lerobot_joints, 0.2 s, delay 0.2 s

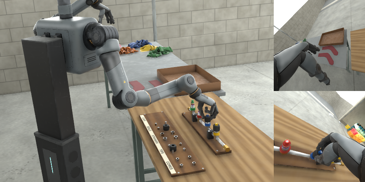R joints -11 21 11 96 -7 -66 55, 432 -539 102, 0 0 -100, 51 -86 0, 22, tips 16 28 123, 25 66 124, 6 66 124, -13 40 58. L joints 48 66 -19 123 63 -98 51, 560 231 531, 0 0 -100, -100 0 0, 96, tips 17 13 122, 29 -106 123, 6 -107 125, -18 -107 121. Torso joints 875. Base. Camera -1036 -1279 841, 73 59 -34, 61 -79 -7
{"right_j1.pos": -10.6, "right_j2.pos": 20.6, "right_j3.pos": 10.7, "right_j4.pos": 95.9, "right_j5.pos": -7.3, "right_j6.pos": -65.8, "right_j7.pos": 54.8, "right_grip.pos": 23, "right_thumb_x.pos": 15.8, "right_thumb_y.pos": 27.8, "right_thumb_z.pos": 123.1, "right_index_x.pos": 25.2, "right_index_y.pos": 66.0, "right_index_z.pos": 124.3, "right_middle_x.pos": 5.6, "right_middle_y.pos": 66.1, "right_middle_z.pos": 124.3, "right_ring_x.pos": -13.3, "right_ring_y.pos": 40.1, "right_ring_z.pos": 58.1, "left_j1.pos": 48.2, "left_j2.pos": 66.4, "left_j3.pos": -19.5, "left_j4.pos": 123.4, "left_j5.pos": 63.2, "left_j6.pos": -97.6, "left_j7.pos": 51.4, "left_grip.pos": 100, "left_thumb_x.pos": 17.0, "left_thumb_y.pos": 12.7, "left_thumb_z.pos": 122.0, "left_index_x.pos": 29.1, "left_index_y.pos": -106.0, "left_index_z.pos": 123.5, "left_middle_x.pos": 5.6, "left_middle_y.pos": -106.9, "left_middle_z.pos": 124.6, "left_ring_x.pos": -18.0, "left_ring_y.pos": -107.0, "left_ring_z.pos": 121.0, "t1.pos": 875.1, "forward.pos": 0.0, "left.pos": 0.0, "turn_left.pos": 0.0}

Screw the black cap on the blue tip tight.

{"right_j1.pos": 2.8, "right_j2.pos": 12.8, "right_j3.pos": 14.8, "right_j4.pos": 84.2, "right_j5.pos": -25.3, "right_j6.pos": -86.0, "right_j7.pos": 83.2, "right_grip.pos": 6, "right_thumb_x.pos": 21.1, "right_thumb_y.pos": 60.9, "right_thumb_z.pos": 109.5, "right_index_x.pos": 24.4, "right_index_y.pos": 50.2, "right_index_z.pos": 119.5, "right_middle_x.pos": 5.6, "right_middle_y.pos": 49.2, "right_middle_z.pos": 116.9, "right_ring_x.pos": -13.4, "right_ring_y.pos": 41.9, "right_ring_z.pos": 56.7, "left_j1.pos": 48.3, "left_j2.pos": 66.4, "left_j3.pos": -19.5, "left_j4.pos": 123.5, "left_j5.pos": 63.2, "left_j6.pos": -97.8, "left_j7.pos": 51.5, "left_grip.pos": 100, "left_thumb_x.pos": 17.0, "left_thumb_y.pos": 12.7, "left_thumb_z.pos": 122.0, "left_index_x.pos": 29.1, "left_index_y.pos": -106.0, "left_index_z.pos": 123.5, "left_middle_x.pos": 5.6, "left_middle_y.pos": -106.9, "left_middle_z.pos": 124.6, "left_ring_x.pos": -18.0, "left_ring_y.pos": -107.0, "left_ring_z.pos": 121.0, "t1.pos": 874.9, "forward.pos": 0.0, "left.pos": 0.0, "turn_left.pos": 0.0}
